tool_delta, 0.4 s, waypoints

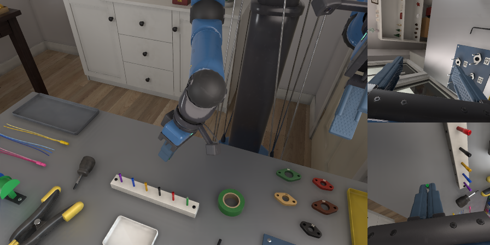R -42 489 428, -39 92 5, -55 -19 -81, 5. L 208 199 231, -43 58 -69, 25 81 52, 94. Camera 557, 0 67 74, 100 0 0

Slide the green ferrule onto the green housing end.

R537520489504535537498 L500500500
